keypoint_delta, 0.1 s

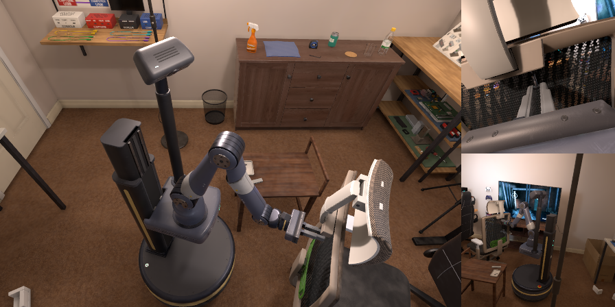R 358 855 392, 91 -7 -40, -40 0 -91, 11. Base. Camera 1783, 3 74 67, 100 -4 0

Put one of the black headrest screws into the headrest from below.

R501498502494501485502501506 B500500500
